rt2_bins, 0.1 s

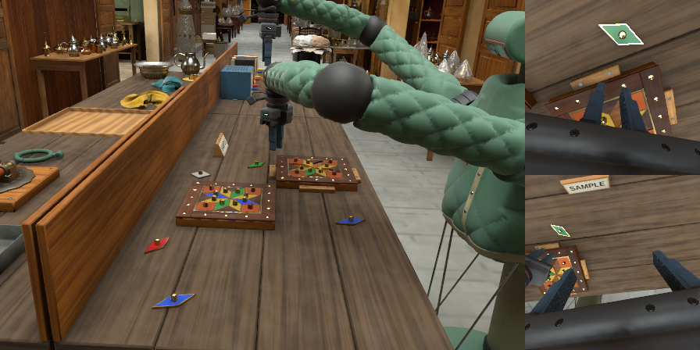R 687 -470 1131, 0 0 -100, 0 -100 0, 110. L 668 -229 903, -1 0 -100, -64 -77 1, 22. Base. Camera 812 1147 1318, -7 -93 -35, -100 7 3

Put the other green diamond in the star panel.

0 128 128 128 128 128 128 0 139 118 124 128 128 122 204 128 128 128
